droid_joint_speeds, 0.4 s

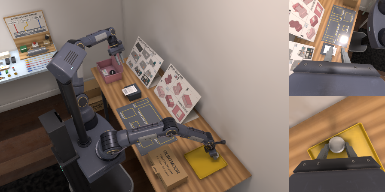R joints 23 72 -24 42 4 33 4, 667 -540 22, 34 -23 -91, -55 -83 0, 54. L joints 10 19 -8 74 14 90 -108, 481 297 394, 1 -53 -85, -100 -1 -1, 26. Torso joints 572. Base. Camera -229 -864 1485, 43 53 -73, 79 -62 1

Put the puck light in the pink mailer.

[-0.06, -0.15, 0.00, 0.13, -0.01, 0.04, -0.02, 0.60, 0.00, 0.00, 0.00, 0.00, 0.00, 0.00, 0.00, 0.76, 0.000, 0.000, 0.000, 0.000]
